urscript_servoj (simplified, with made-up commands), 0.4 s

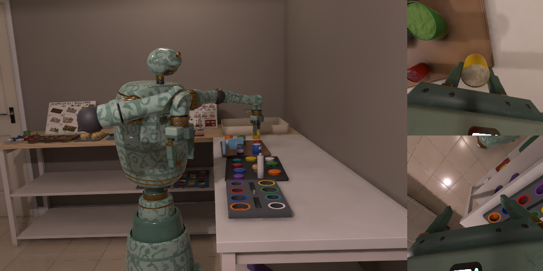R joints 101 72 -82 117 138 -123 88, 416 -346 190, 0 0 -100, -1 100 0, 110. L joints 96 94 -105 44 131 -94 -22, 235 792 71, -1 0 -100, 0 100 0, 52. Torso joints 310. Base. Camera 1074 -1289 490, -51 84 -19, 86 51 -4
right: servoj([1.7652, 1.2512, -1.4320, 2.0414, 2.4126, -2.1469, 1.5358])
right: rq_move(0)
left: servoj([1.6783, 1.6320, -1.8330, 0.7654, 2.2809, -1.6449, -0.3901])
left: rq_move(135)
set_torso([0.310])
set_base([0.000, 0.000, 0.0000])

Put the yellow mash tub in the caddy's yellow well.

right: servoj([1.7647, 1.2516, -1.4318, 2.0414, 2.4123, -2.1464, 1.5349])
left: servoj([1.6928, 1.6391, -1.7972, 0.7729, 2.2602, -1.6893, -0.3645])
left: rq_move(158)
set_base([0.000, 0.000, -0.0005])
